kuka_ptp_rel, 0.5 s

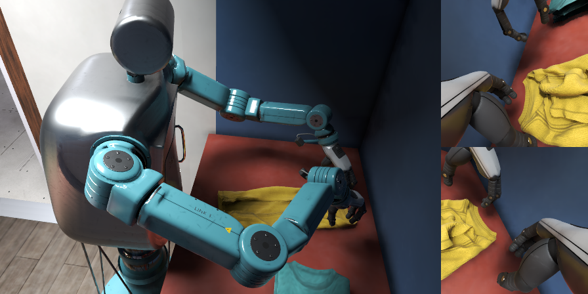R joints 78 24 -80 82 -132 60 -137, 607 -69 107, -1 0 -100, 94 35 -1, 41, tips 15 19 124, 21 75 125, 4 75 125. L joints 58 15 -38 66 49 -66 -24, 633 111 76, 5 4 -100, -66 75 0, 72, tips 15 -4 124, 21 -91 125, 4 -89 125. Torso joints 293. Base. Camera 277 -722 886, -1 78 -63, 100 2 1

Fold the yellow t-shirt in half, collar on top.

R: PTP_REL {A1 0.02, A2 -9.28, A3 -0.76, A4 -14.79, A5 1.97, A6 -5.18, A7 -6.04}
L: PTP_REL {A1 -1.86, A2 -0.43, A3 0.82, A4 3.09, A5 -12.43, A6 0.03, A7 21.70}
L: GRIP(53.2)
L: SET_thumb({thumb_x 0.3, thumb_y -7.3, thumb_z 0.4})
L: SET_index({index_x -0.1, index_y 8.5, index_z 0.4})
L: SET_middle({middle_x 0.0, middle_y 6.0, middle_z -0.5})
